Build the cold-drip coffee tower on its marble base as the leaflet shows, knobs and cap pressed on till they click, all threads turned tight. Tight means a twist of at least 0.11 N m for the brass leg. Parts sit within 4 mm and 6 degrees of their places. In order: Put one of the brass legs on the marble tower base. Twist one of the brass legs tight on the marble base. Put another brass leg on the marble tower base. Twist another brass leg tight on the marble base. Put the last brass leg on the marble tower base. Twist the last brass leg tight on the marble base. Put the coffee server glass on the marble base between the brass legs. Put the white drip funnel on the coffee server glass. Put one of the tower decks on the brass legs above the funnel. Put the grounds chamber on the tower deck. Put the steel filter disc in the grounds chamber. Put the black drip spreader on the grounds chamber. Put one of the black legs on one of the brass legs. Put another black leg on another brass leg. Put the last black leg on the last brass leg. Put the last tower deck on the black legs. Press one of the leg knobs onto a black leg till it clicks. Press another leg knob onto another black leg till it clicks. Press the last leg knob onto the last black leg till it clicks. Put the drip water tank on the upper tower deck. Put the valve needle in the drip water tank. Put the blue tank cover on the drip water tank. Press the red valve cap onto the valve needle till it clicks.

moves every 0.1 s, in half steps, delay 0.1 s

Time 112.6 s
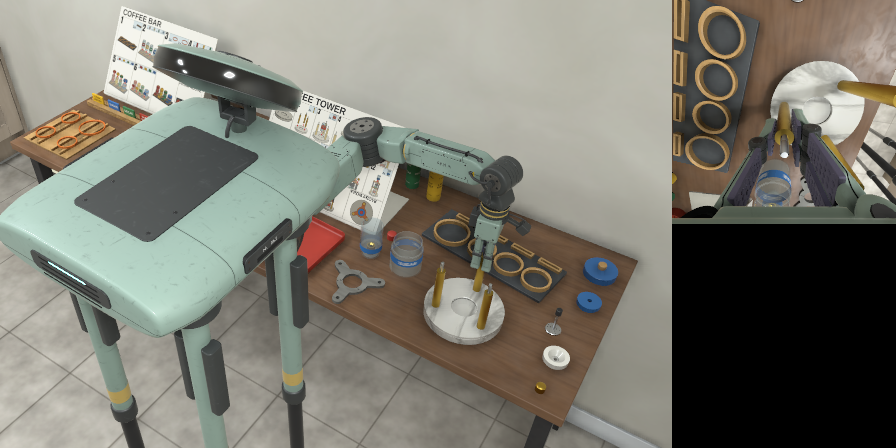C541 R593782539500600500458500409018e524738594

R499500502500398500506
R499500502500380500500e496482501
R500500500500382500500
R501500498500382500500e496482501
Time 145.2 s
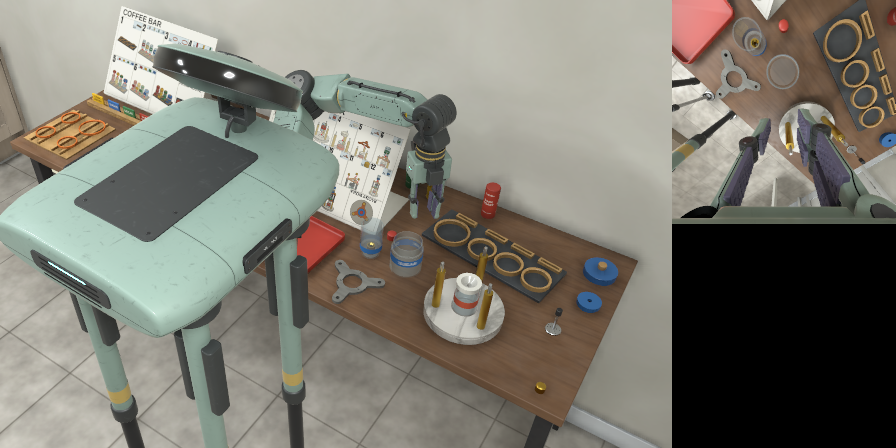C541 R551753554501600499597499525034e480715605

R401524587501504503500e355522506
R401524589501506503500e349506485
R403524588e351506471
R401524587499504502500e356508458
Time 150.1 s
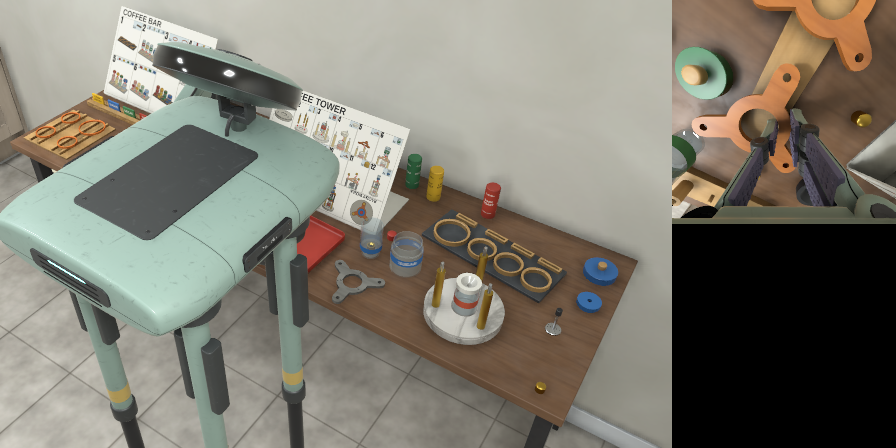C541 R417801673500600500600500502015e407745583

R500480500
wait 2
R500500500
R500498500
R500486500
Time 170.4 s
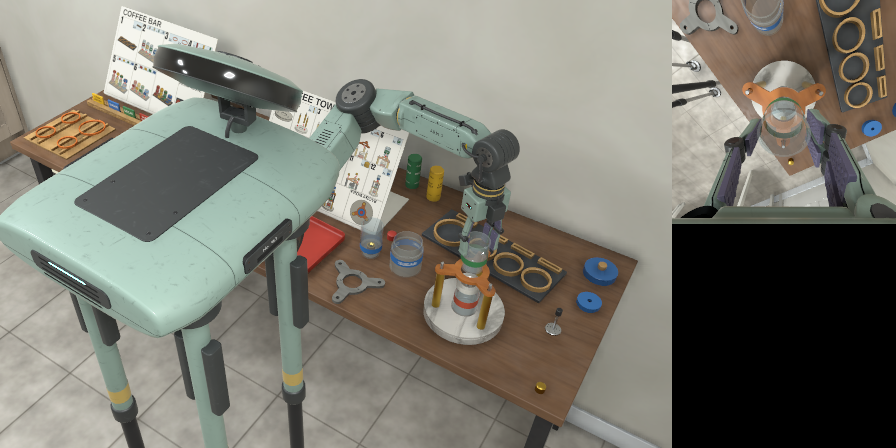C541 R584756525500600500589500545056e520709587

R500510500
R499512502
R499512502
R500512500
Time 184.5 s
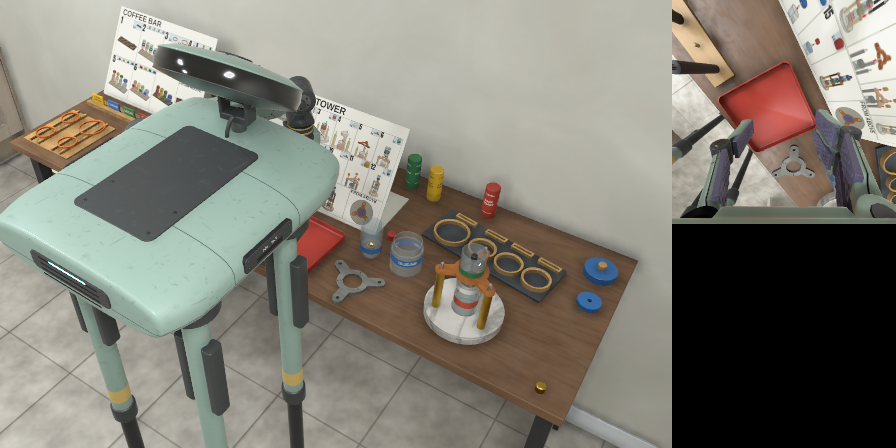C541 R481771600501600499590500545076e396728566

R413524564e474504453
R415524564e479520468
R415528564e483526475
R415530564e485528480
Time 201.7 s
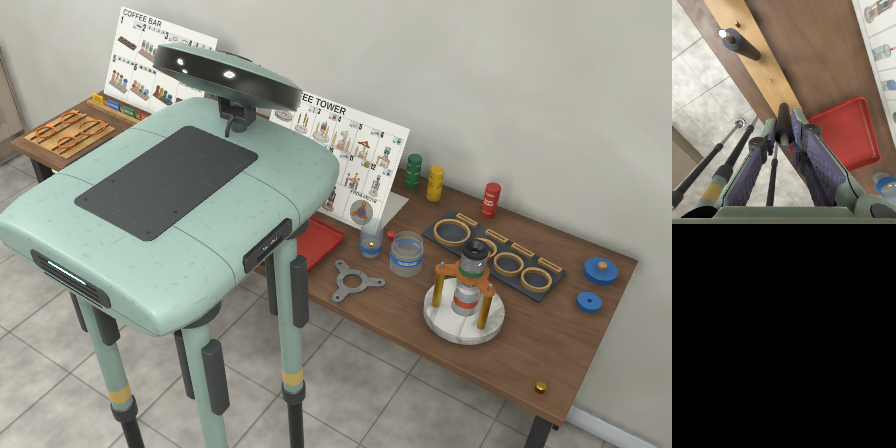C541 R442780594500600500589500545018e383754535

R500486500
R504472499e500470506
R521452494
R540436488e503374492
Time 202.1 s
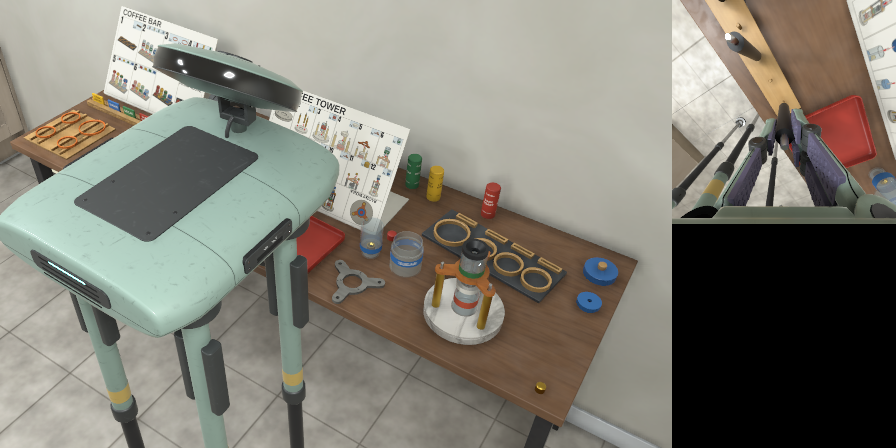C541 R443776594500600500589500545018e383751535

R561434481e513330481
R580438474e526350498
R592452472e530408529
R598460472e533430547
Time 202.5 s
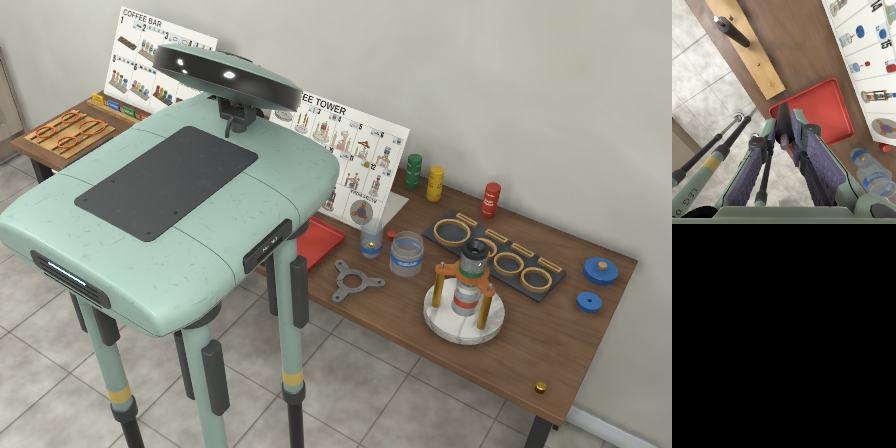C541 R457762590499600501589500545018e386723535

R601466470
R599472470e540470583
R602474467e546486602
R603476465e557486606
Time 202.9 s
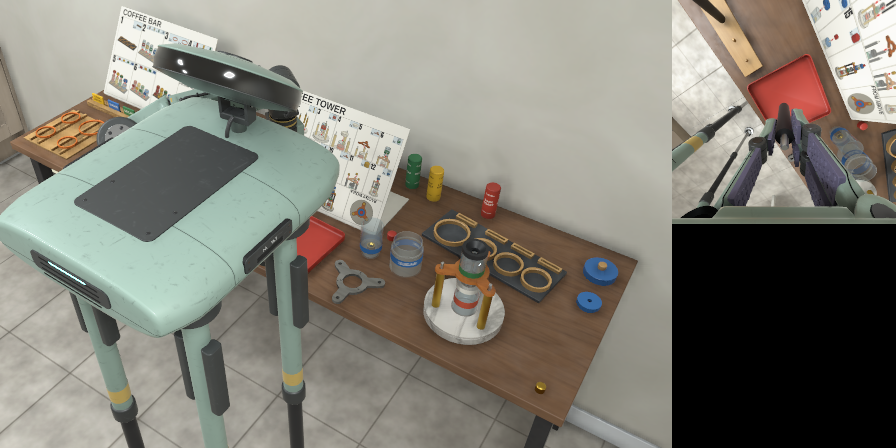C541 R478755583500600501589500545018e394710549

R601476462e569488610
R597476461e580498613
R597474457e591492605
R596474452e603484589
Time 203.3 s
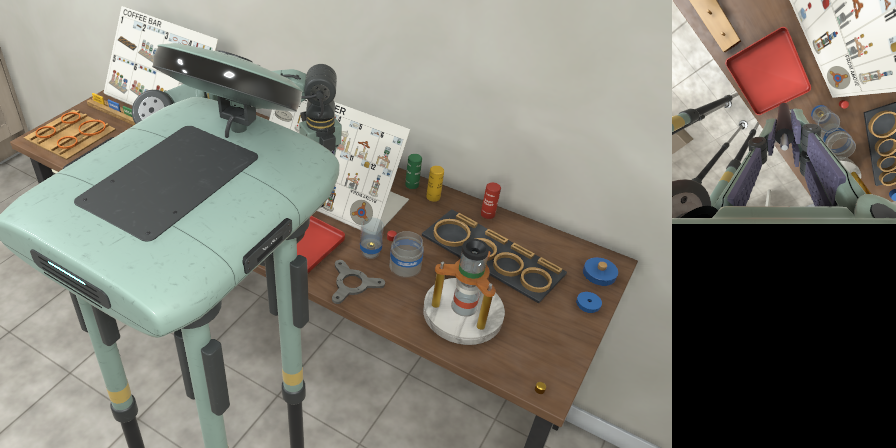C541 R502749574500600501589500545018e414707577

R593474449e609482577
R591476448e619490574
R592476445e632500572
R589476441e633496555
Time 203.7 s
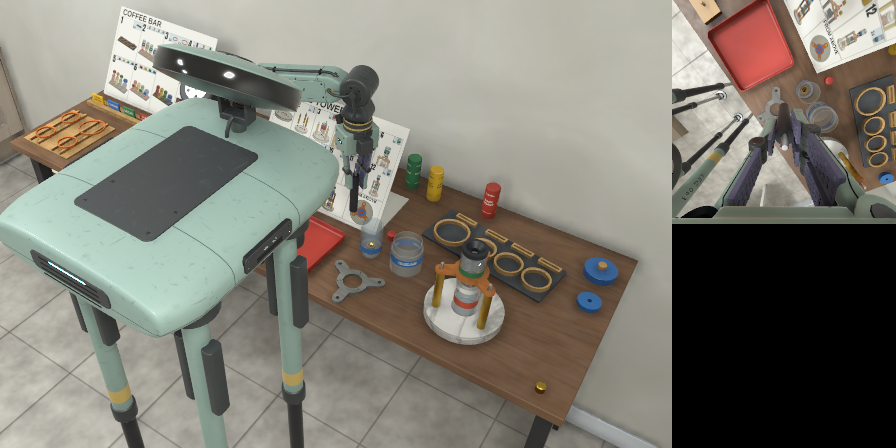C541 R522743562500600500589500545018e441704593

R584474438e631492536
R586474434e633490524
R584478433e630492510
R582478432e628496501
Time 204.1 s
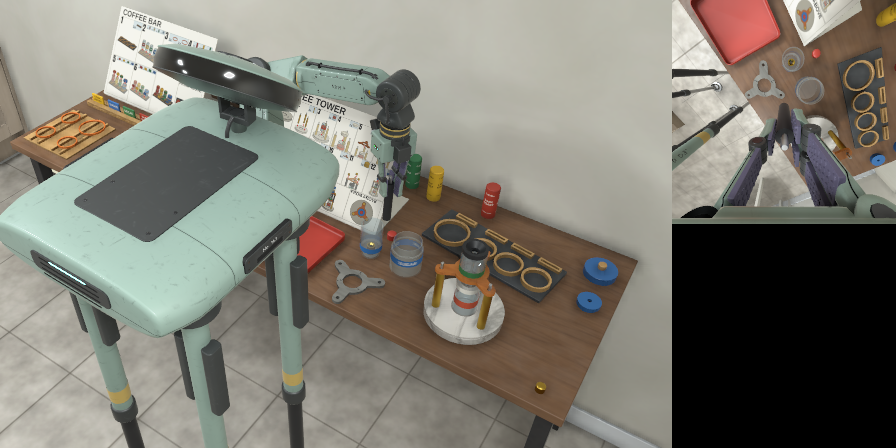C541 R538739550500600500589500545018e463702598

R582482432e631504493
R580490432e622502482
R577504433e615510477
R572516438e605518476
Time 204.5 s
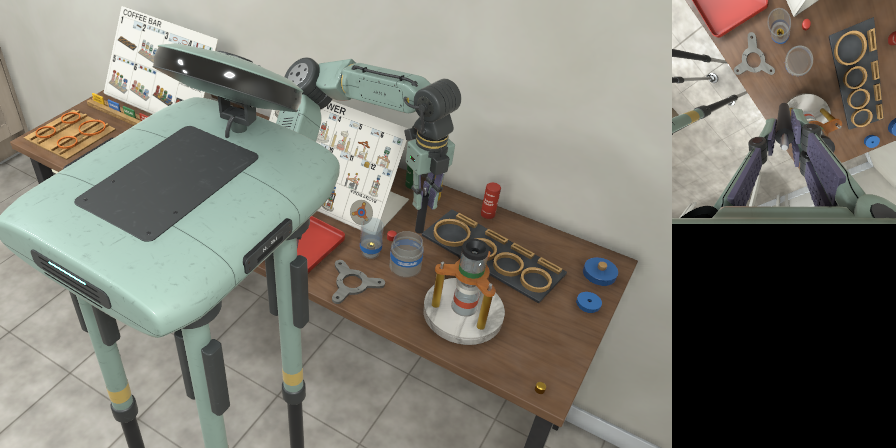C541 R558736533500600500589500545018e497701595

R555532455
R537542472
R517538487
R505526497
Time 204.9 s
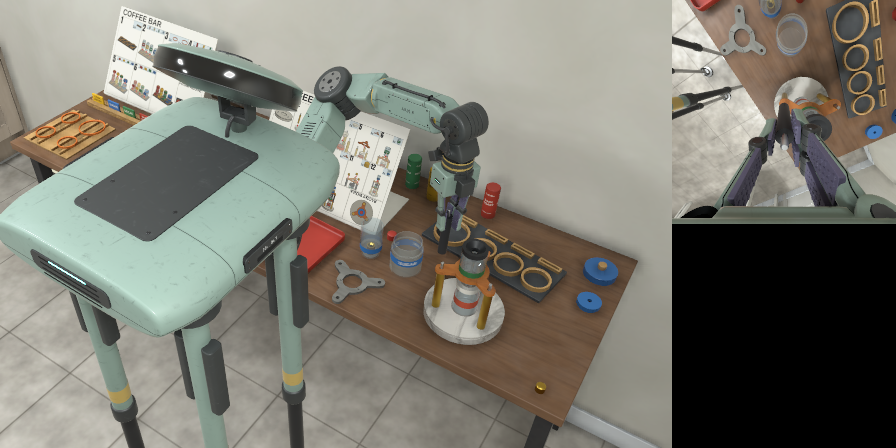C541 R567743526500600501589500545018e509705592

R500516500
R500508500
hold
R499502502
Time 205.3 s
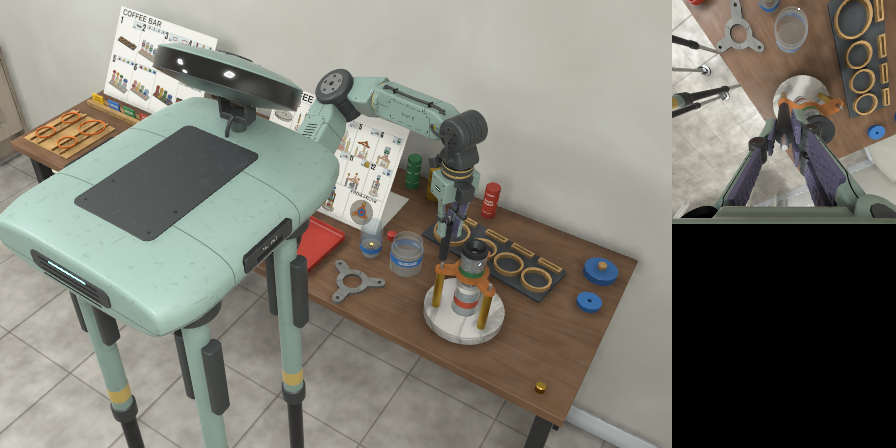C541 R567746526500600500589500545018e509706592

hold
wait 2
R500500500
R500504500
R501508498
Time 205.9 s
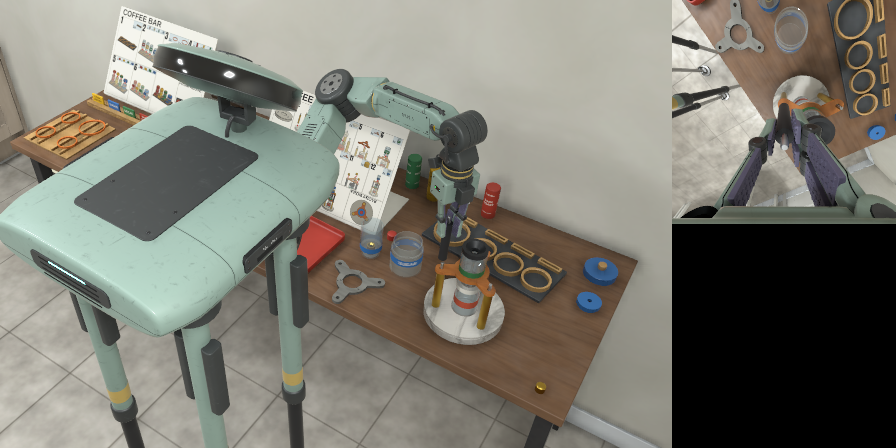C541 R567746526500600500589500545018e509706592

R501510498
R500510500
R500510500
R500510500
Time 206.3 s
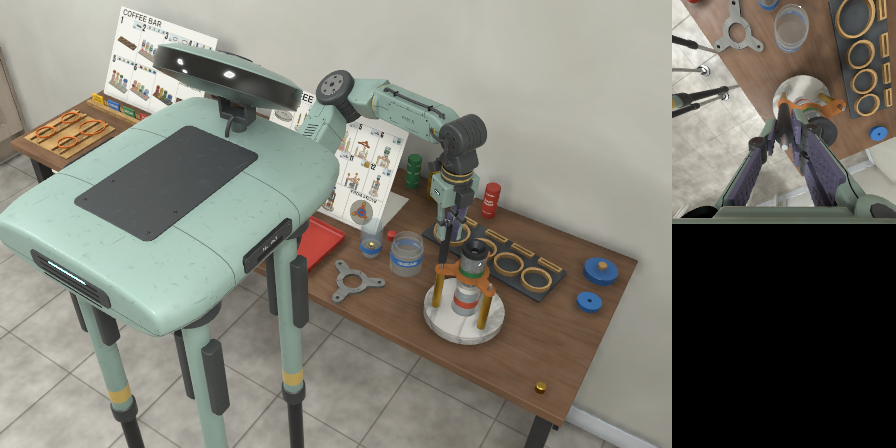C541 R567748526500600500589500545018e509707593

R500512500
R500510500
R499512502500500500500e496500501
R499512502
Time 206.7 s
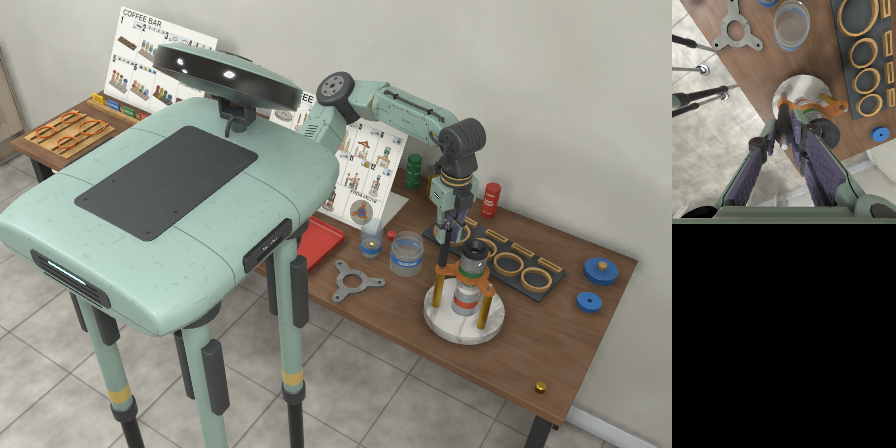C541 R567750526500600500589500545018e509708593

R499510502
R500510500
R500510500
R500506500
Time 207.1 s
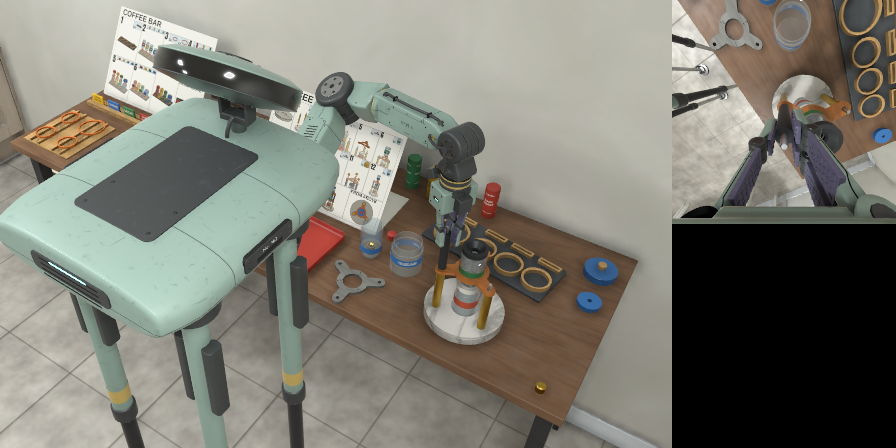C541 R567753526501600500589500545018e509709594

hold
hold
R500500500500500500512
hold
hold
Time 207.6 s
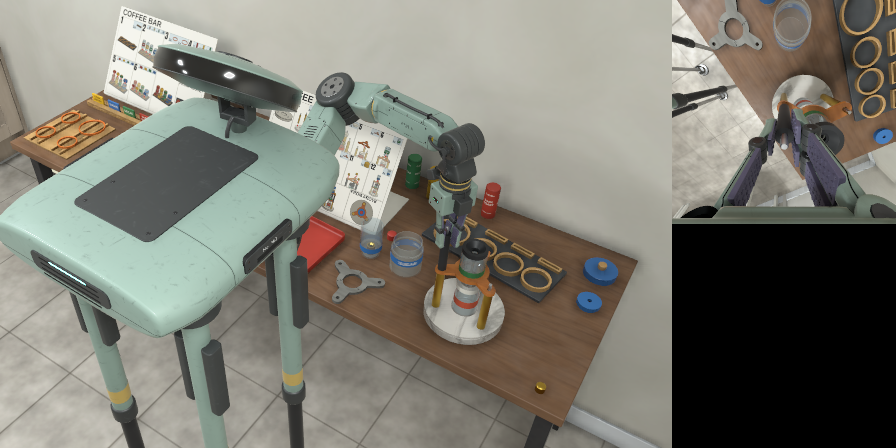C541 R567753526501600500589500545020e509709594

hold
R500500500
hold
R500494500
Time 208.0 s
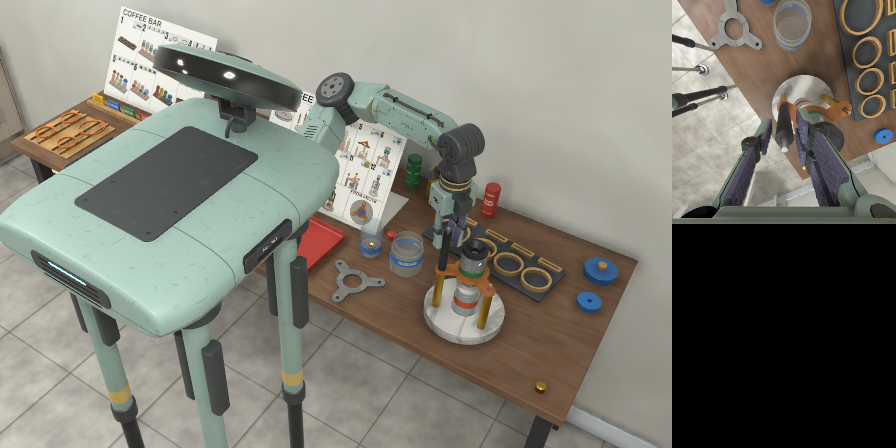C541 R567753526501600500589500545030e509709594

R500482500
R500460500
R500436500e496470486
R495424503e492466485
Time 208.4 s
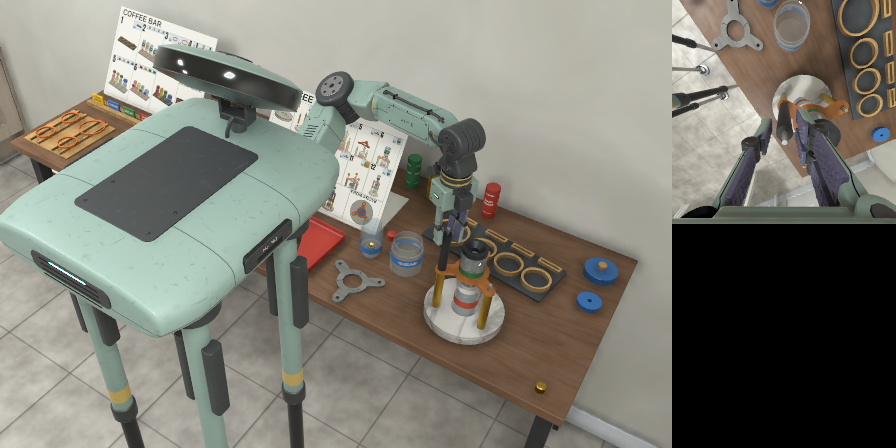C541 R567747526501600500589500545030e509705592

R489426509e489472490
R476442521500500500508e474482502
R456454538e454492516
R436470552e437508530
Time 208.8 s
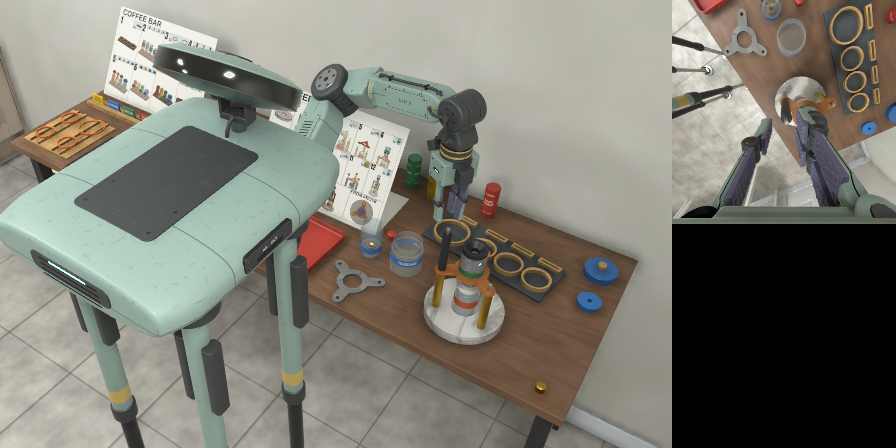C541 R563733529501600500589499545032e503701593

R424486563e424522538
R418500568e417532540
R415508571e407538538
R416512569e390524526
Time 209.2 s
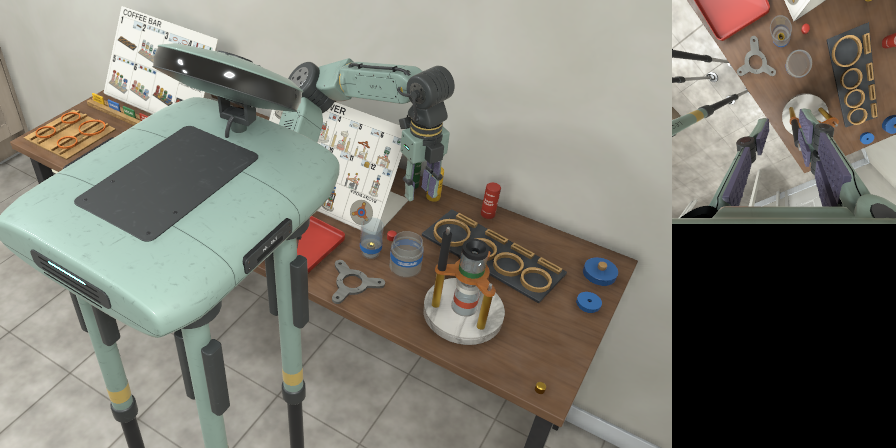C541 R547730543502600500589499545038e484708601

R418516568e372510510
R418520568e367510500
R416520567e363510488
R414520566e357508473
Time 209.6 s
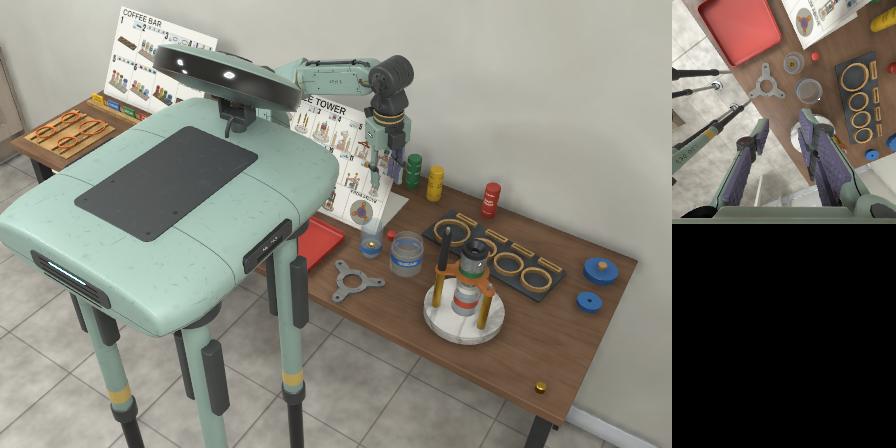C541 R531733555501600500589499545038e464710603

R414520562e367510462
R412520561e366510447
R413520557e373504432
R411520557e376498416
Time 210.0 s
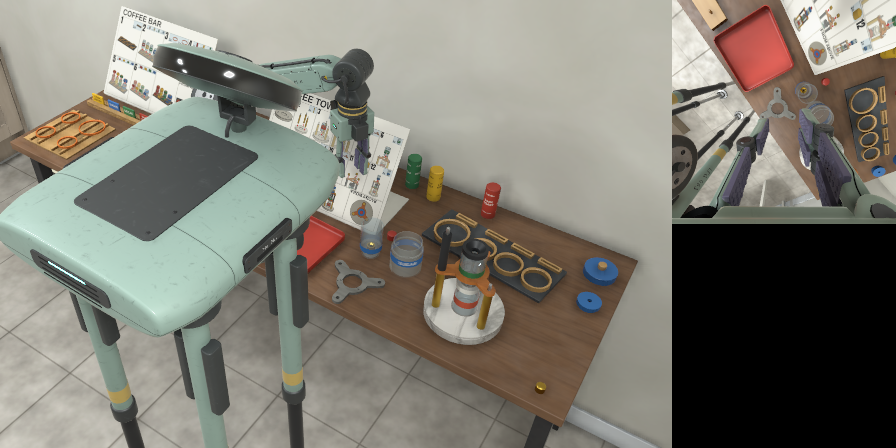C541 R510738571501600499589499545038e426713591

R410518554e390494406
R407520551e400494397
R406520547e416506404
R404520546e427506402
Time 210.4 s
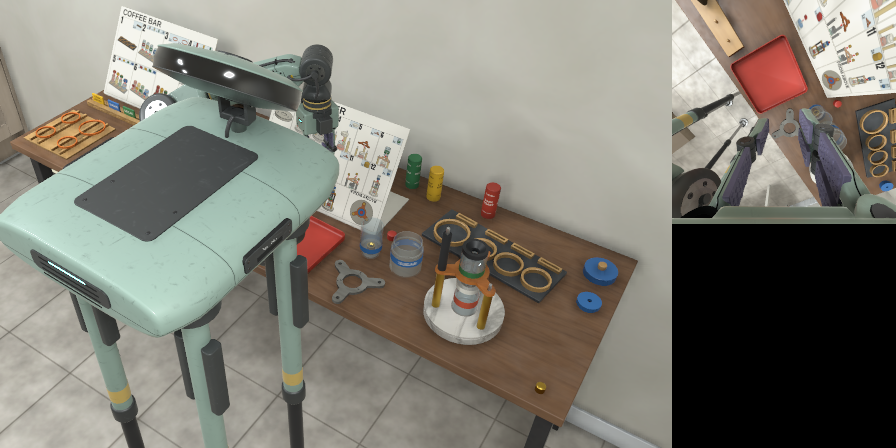C541 R493742581501600499589499545038e408713575

R404520546e438502401
R406518542e451500406
R403518539e460502411
R401518536e471500416
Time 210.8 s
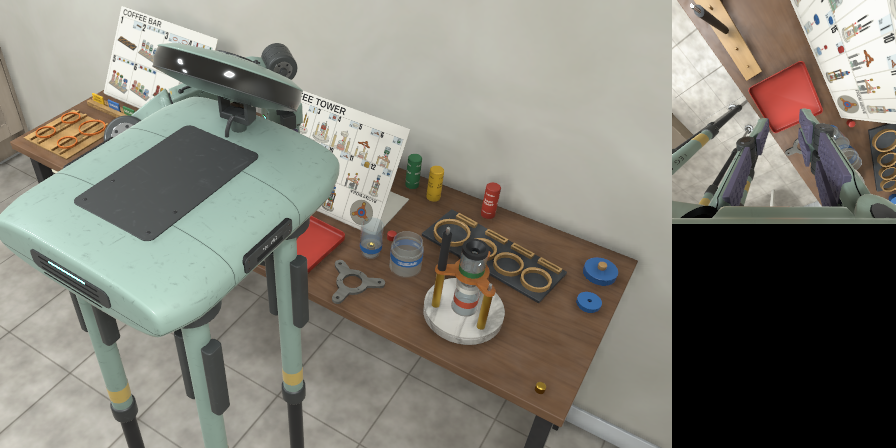C541 R470747591501600499589499545038e392715550

R401518536e475506428
R404520535e484502435
R401524536e484512446
R404528535e482538471
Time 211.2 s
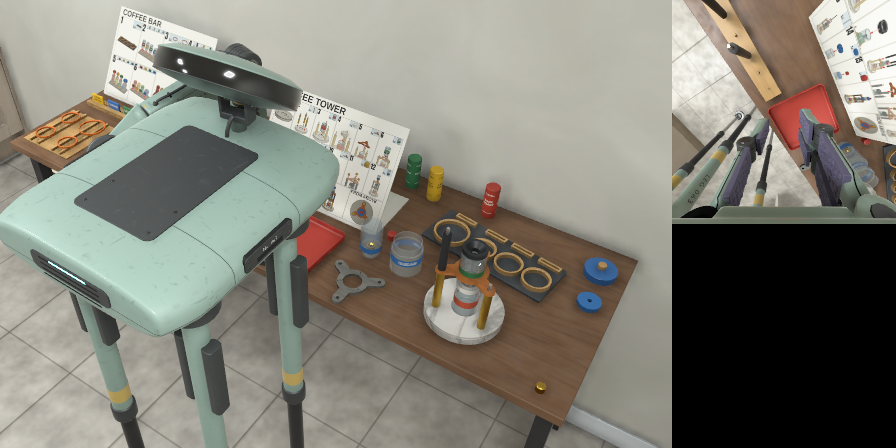C541 R448751599501600499589499545038e388717535

R406532536e479568493
R408542535e480586504
R416552531e485588508
R435554525e490582509
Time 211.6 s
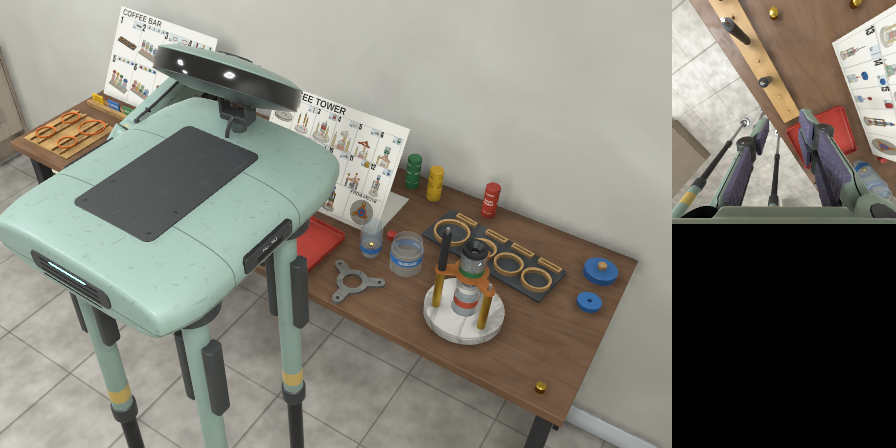C541 R430758605502600499589499545038e384729534

R456556519e494566504
R477550513e494546504
R492534506e500536506
R499520502e501528504
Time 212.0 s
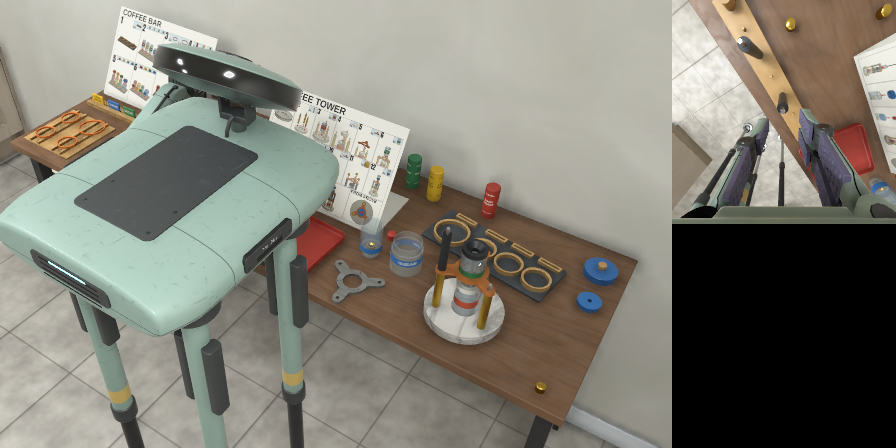C541 R419769609501600499589499545038e383743534

R501512503
R501508503
hold
R500500500
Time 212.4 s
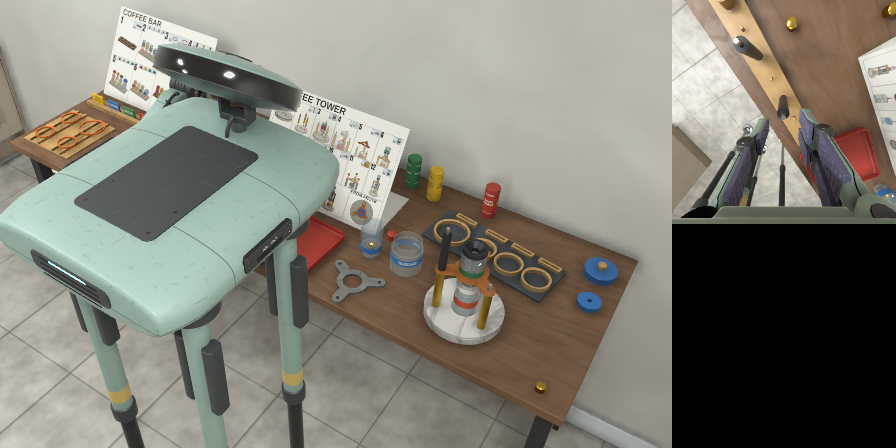C541 R419772609501600500589499545038e383747535

hold
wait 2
R498508499
R498520499
R497540501e503540503
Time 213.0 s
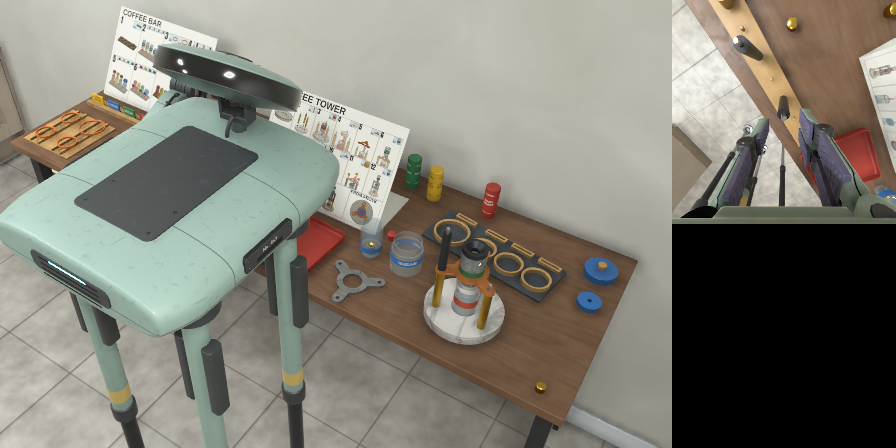C541 R419774609501600500589500545038e383749534

R497552501e506562506
R500554500e506560500
R500546500e507550498
R500534500e505536497
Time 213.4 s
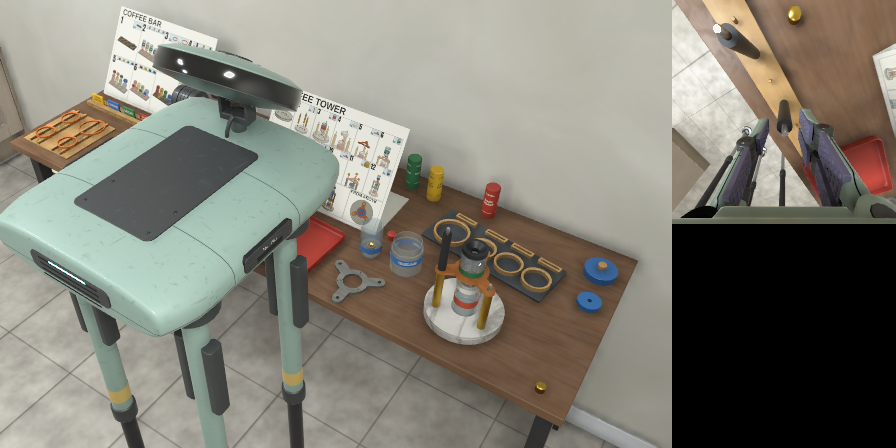C541 R419785609501600500589499545038e384761535

R500520500500500500474
R500510500
R500506500
hold
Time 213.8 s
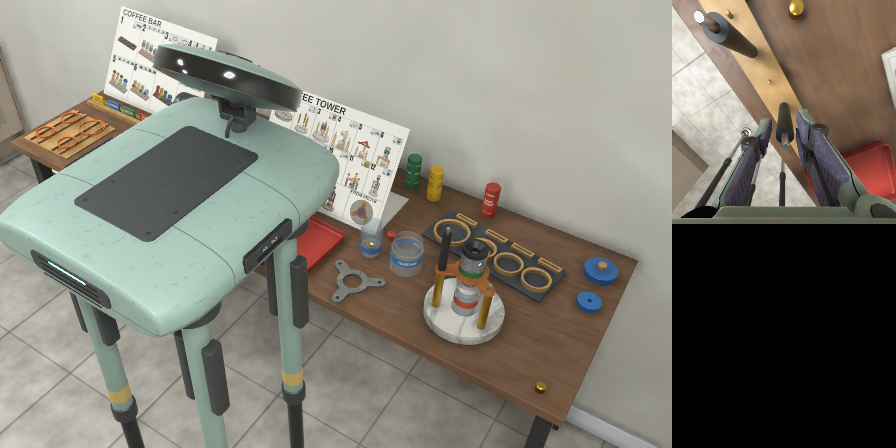C541 R419788609501600500589499545023e384764534

hold
hold
R500484500
R500468500e495466503
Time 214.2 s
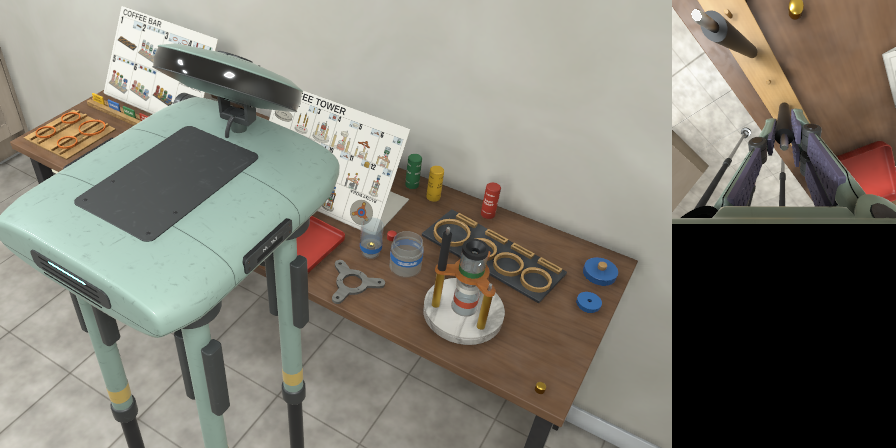C541 R419787609501600500589499545018e384763534

R500462500e494462500
R500464500e496470505
R500478500
hold
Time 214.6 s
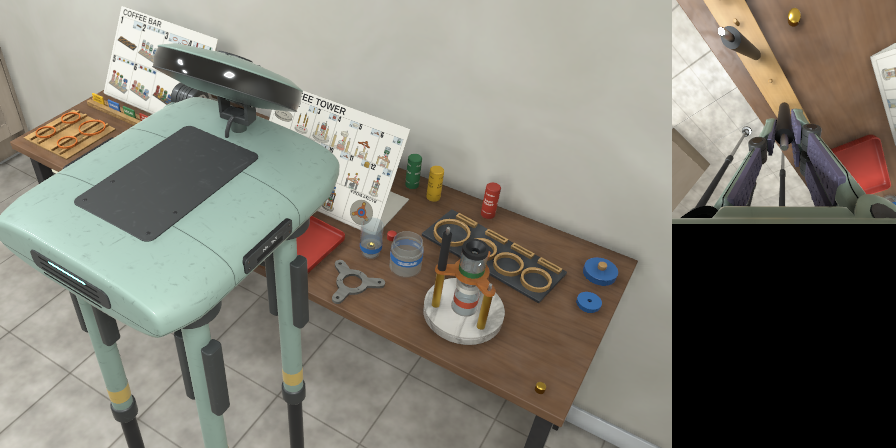C541 R419780609501600500589499545018e383757535

hold
R500500500
R500498500
R500488500e497478495
R503472499e496458494
R509446497e496434499
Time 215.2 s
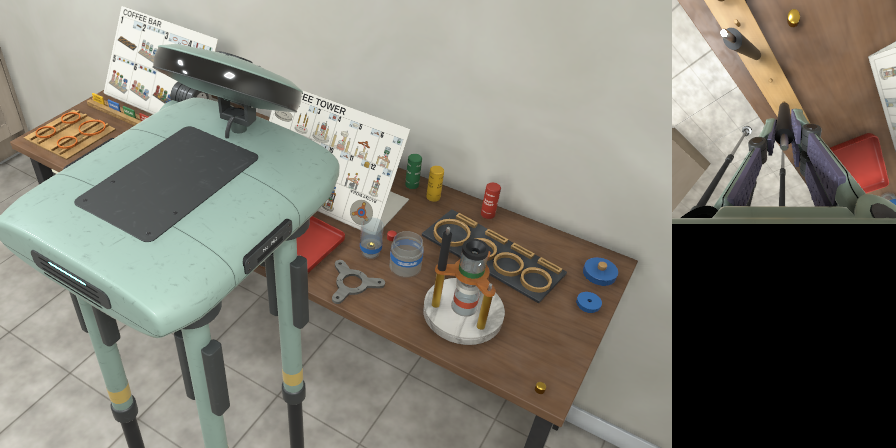C541 R419778609501600500589500545018e383752535

R519424494
R541408484e505406504
R563406475e512380496
R583416467e520378492
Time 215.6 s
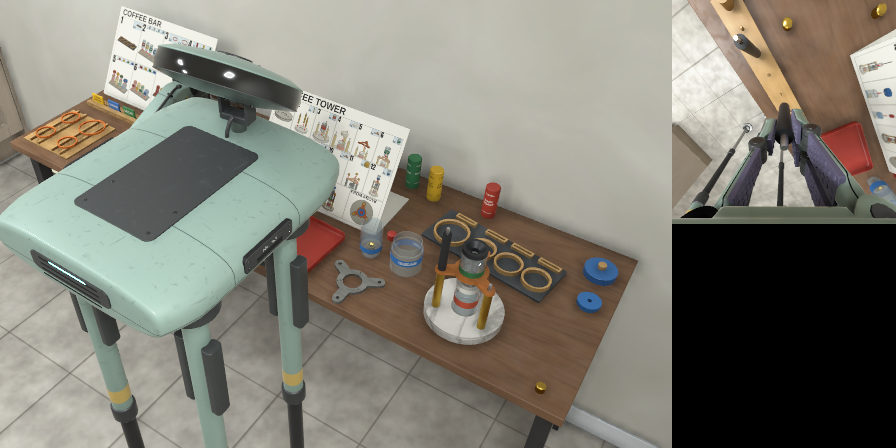C541 R423764608501600500589499545018e383739535

R599428462500500500500e525394496
R610446457e528412505
R615458454e527436522
R616466455e524464548
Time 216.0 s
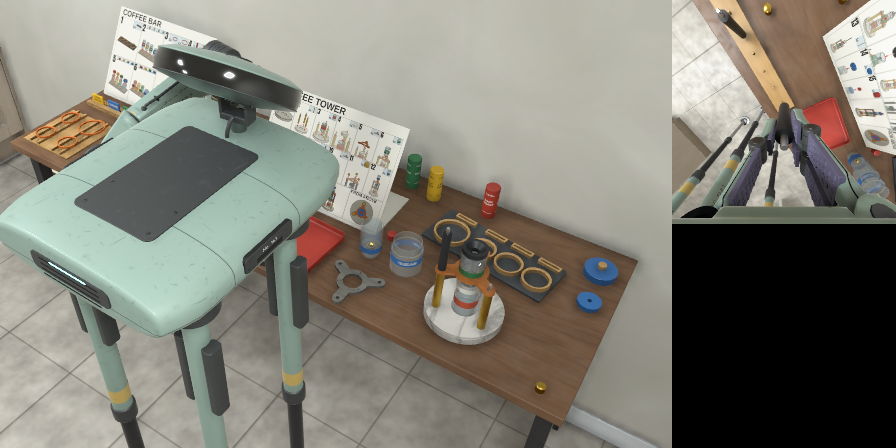C541 R447747598499600500589501545018e390712536

R619470453e525482570
R621474454e533484585
R622474452e543490603
R618474451e555492611
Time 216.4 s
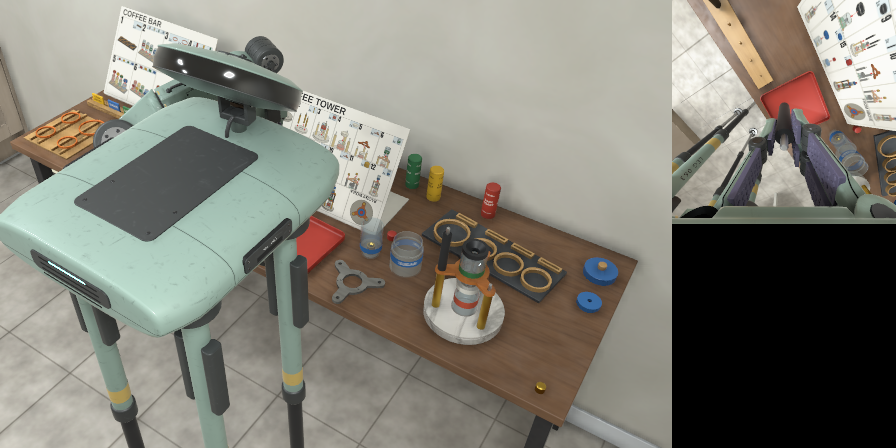C541 R472741589499600500589501545018e397708553

R618474449e573496622
R616474448e591498625
R616472444e604486611
R615472441e617474592
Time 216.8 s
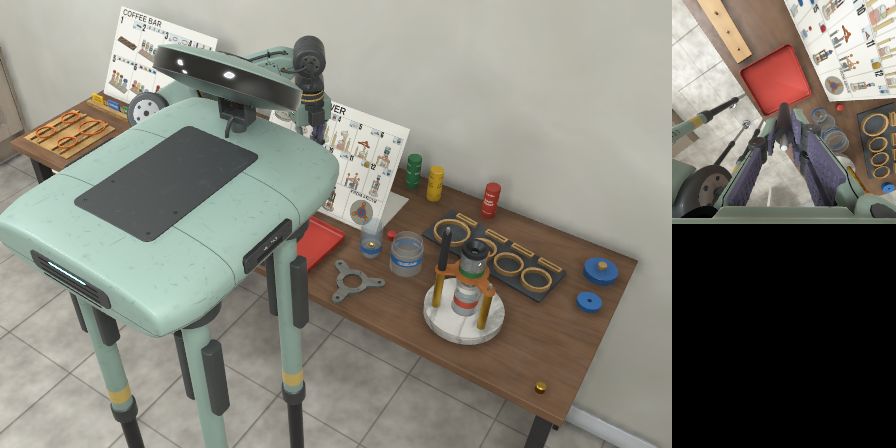C541 R497735577499600500589500545018e416705578

R611474438e619464567
R610474436e625464555
R607472433e640478555
R608472429e658496557
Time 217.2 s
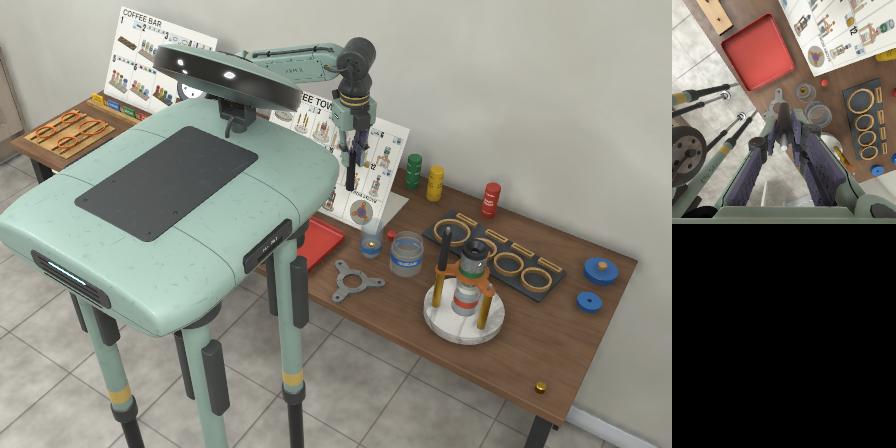C541 R521729564499600500589501545018e444697591

R605474427e662500540
R603476427e655496516
R602474422e655496497
R603474421e656500483
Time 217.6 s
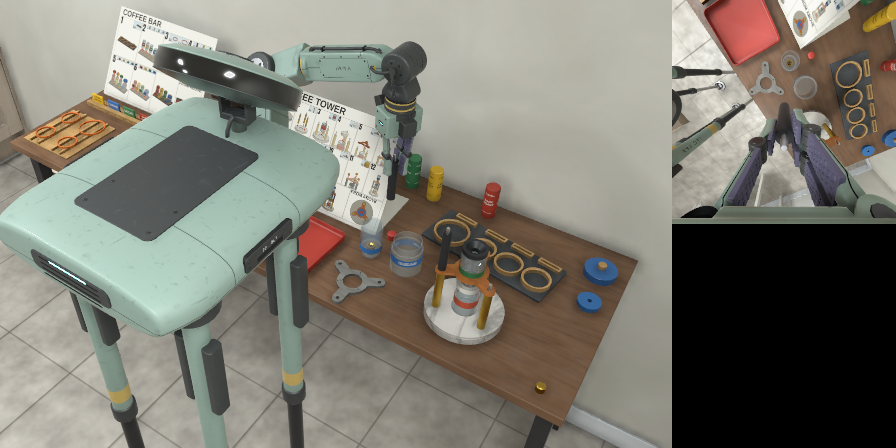C541 R540724550499600500589501545018e471696596

R600474422e636492465
R600478422e630494453
R600484422e620496443
R603498421e614504437
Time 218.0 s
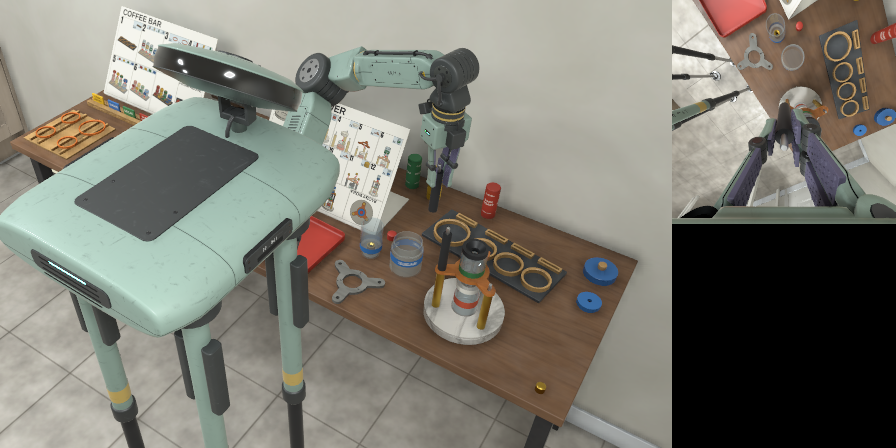C541 R562718533499600500589501545018e502694588

R600514422e610518438
R586538434
R571560446
R553580461
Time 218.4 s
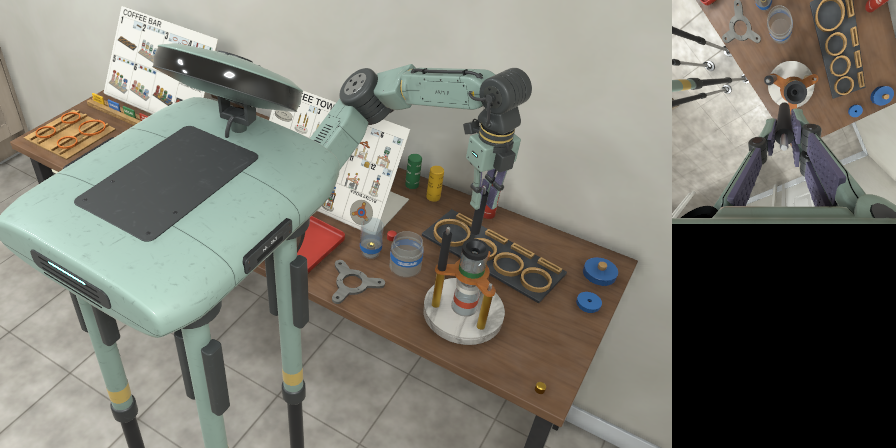C541 R582720517499600500589501545018e525697575

R536588474e529538501
R522584486e516534510
R513570494e508530513
R504548499e504522512
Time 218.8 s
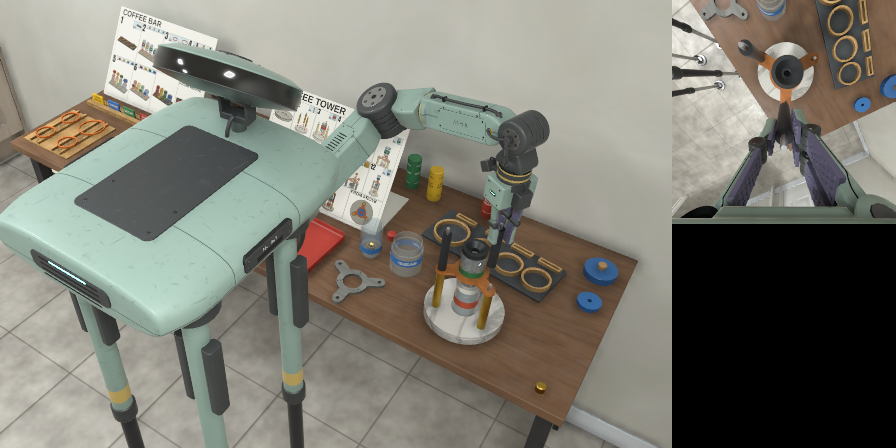C541 R590739510500600500589500545018e532705574

R502530501e501514509
R500518500
R500510500
hold
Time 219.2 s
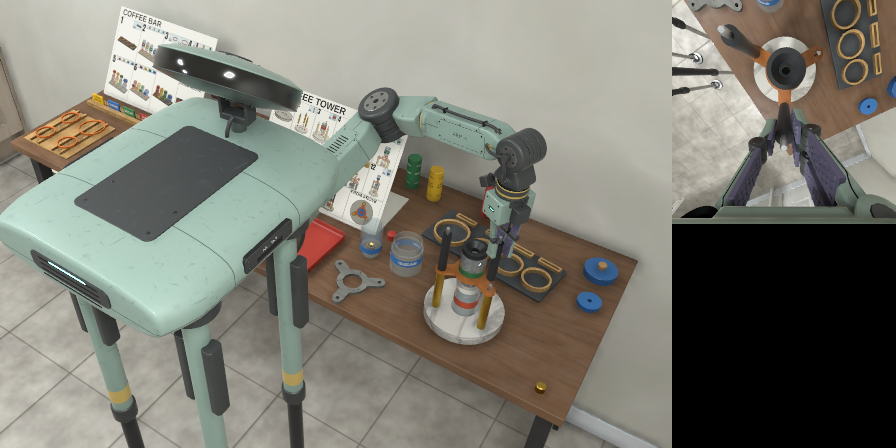C541 R591745510500600500589500545018e533708575

hold
hold
R501502498
R503504497
R503508497
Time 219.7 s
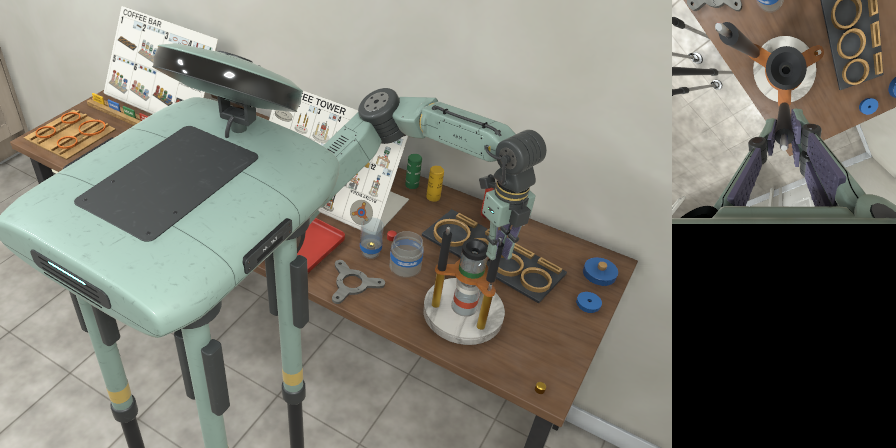C541 R591746509500600500589500545018e533708575

R501510498
R500512500
R499512502
R500510500
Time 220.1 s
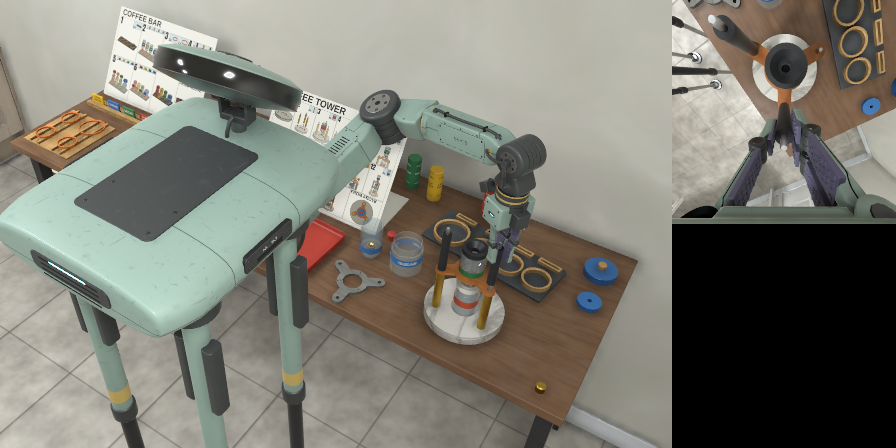C541 R591749509500600500589500545018e533709575

R500510500
R500510500
R500512500
R500512500
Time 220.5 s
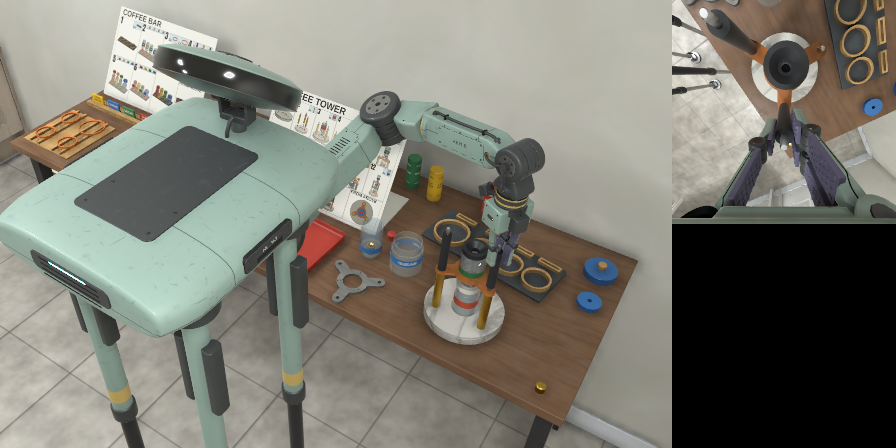C541 R591751509500600500589500545018e534710576

R500510500
R500510500
R500508500
R500506500
